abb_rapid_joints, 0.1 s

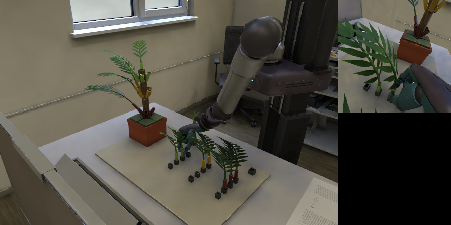R joints -53 83 -21 123 -143 37 -94, 393 41 60, 31 19 -93, 52 -86 -1, 0, tips 15 36 124, 16 58 126, 7 44 65, -10 41 58, -21 40 53. Torso joints 825. Base. Camera 666 879 673, -22 -86 -45, -97 25 -1
MoveAbsJ [-53.0,83.0,-20.7,123.3,-143.2,36.8,-94.3], vmax, fine, tool0;
g_MoveTo 0.0;
Set_thumb [14.9,36.4,124.3];
Set_index [15.7,58.2,125.8];
Set_middle [6.8,43.9,65.5];
Set_ring [-9.8,40.6,57.8];
Set_little [-21.4,40.0,52.9];
Set_torso [824.9];
Set_base [0.0,0.0,0.0];

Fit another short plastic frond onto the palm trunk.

MoveAbsJ [-53.1,79.1,-21.8,126.2,-144.5,36.1,-94.8], vmax, fine, tool0;
Set_thumb [16.1,49.2,120.0];
Set_index [17.8,45.4,121.5];
Set_middle [6.8,44.4,63.7];
Set_ring [-9.9,41.3,56.6];
Set_little [-21.4,40.8,52.0];
Set_base [-0.1,0.1,0.0];
